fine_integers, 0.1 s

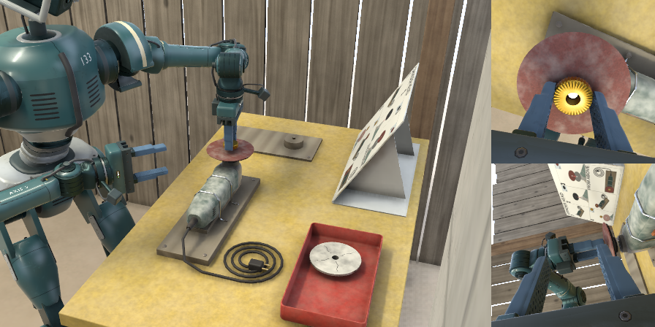R 365 79 198, 34 94 0, 0 0 -100, 50. L 347 317 151, 0 0 -100, 57 -82 0, 38. Base. Camera 1330 -626 858, -61 62 -49, 71 70 0
36518,7852,19832,-15580,2744,-2706,5045,34697,31720,15108,29976,9312,-59,3813,0,0,0

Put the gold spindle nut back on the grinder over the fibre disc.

36543,7875,19834,-15580,2747,-2716,5045,34746,31642,14906,31344,1220,12,0,0,11,3
